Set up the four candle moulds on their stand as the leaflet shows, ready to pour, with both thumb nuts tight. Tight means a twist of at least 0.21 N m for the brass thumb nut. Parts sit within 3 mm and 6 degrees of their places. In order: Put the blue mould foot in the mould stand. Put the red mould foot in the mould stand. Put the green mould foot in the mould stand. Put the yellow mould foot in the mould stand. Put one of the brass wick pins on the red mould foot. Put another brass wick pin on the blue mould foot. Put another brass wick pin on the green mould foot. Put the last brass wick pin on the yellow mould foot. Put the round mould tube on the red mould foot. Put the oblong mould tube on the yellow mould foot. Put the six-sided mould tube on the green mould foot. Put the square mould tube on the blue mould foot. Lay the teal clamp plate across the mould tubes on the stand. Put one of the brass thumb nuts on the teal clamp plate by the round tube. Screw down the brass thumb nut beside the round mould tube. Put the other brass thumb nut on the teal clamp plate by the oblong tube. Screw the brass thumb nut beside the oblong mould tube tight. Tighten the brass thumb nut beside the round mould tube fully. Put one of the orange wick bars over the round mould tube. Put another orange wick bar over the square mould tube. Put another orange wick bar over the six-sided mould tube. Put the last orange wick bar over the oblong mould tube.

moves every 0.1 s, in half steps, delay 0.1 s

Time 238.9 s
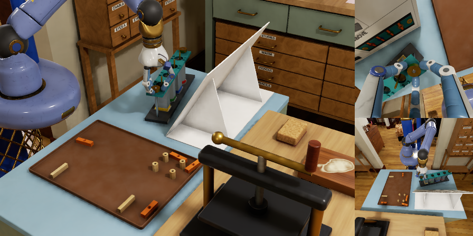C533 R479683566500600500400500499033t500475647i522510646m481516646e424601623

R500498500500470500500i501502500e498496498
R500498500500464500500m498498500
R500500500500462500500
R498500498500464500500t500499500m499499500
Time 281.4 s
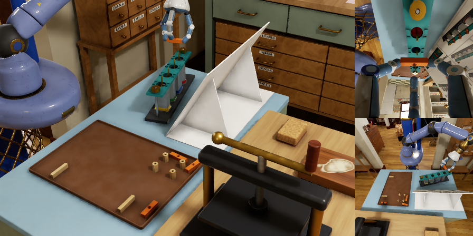C533 R495664618485587453568475431050t500462646i532520646m481511643e423608631

R507536507t500509498i492488497m497502501
R502524500i493489497m496502501
R500510500t500507498i494490497m496502501
Ri494490498
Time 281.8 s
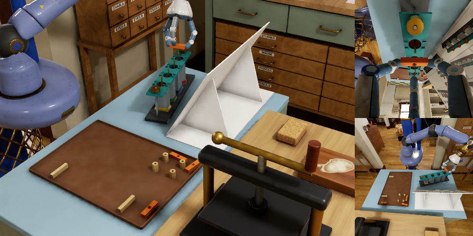C533 R497670619485587454569475432053t500462646i533520647m477513644e426613632

Rt500509498i492488497m500499500
Rt500511498i488487496m504498499
Rt500512497i487486495m505497498
hold
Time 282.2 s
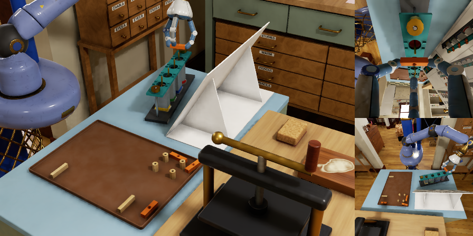C533 R497670619485587454569476432052t500462646i533520646m478512644e426613632

Rt500511497i489487496m501500500
Rt500510498i491488497m498501501
Rt500509498i492489497m496502501
Rt500508498i493489497m496502501
R500502500t500507498i494490498
R500506498t500509498i491488497m500500501
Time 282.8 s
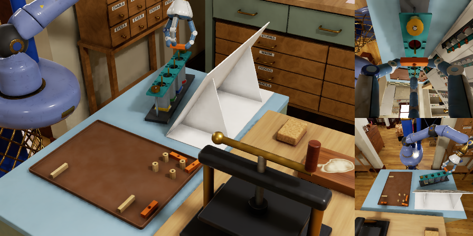C533 R497670619485587454569476432052t500462646i533520646m478513644e426613632

R500508498t500511497i489487496m503498499e499506506
R502510498502500500500t500512497i488486496m504498499e500508504
R502510498
R502510496502500500500i489487496
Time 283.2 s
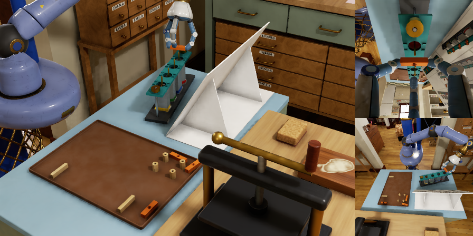C533 R497672619485588454569476431051t500462646i533520646m480512643e426614632

R500510498t500510497m499500500
R500510500t500510498i491488497m498501501
R500510500t500509498i492489497m497502501
R500510500
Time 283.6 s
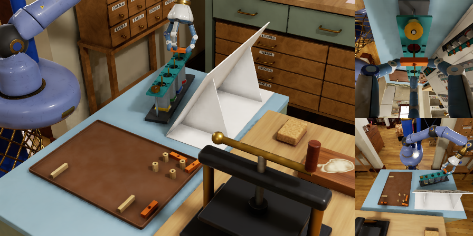C533 R497674619485588455569477431051t500462646i533520646m479512644e427615632

R500510500
R500510502t500510498i491488497m501500500
R500510502t500511497i489487496m502499499
R500508502m503498499
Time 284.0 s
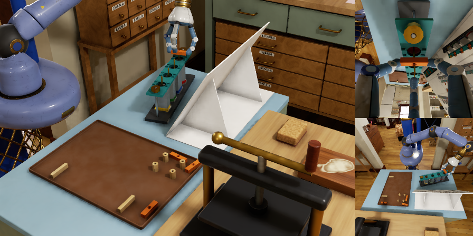C533 R497677619485588455569477431052t500462646i533520646m478513644e427615633

R500508502m502499499
R500510502t500511498
R500510502t500510498i490488496m499500500
R500510500
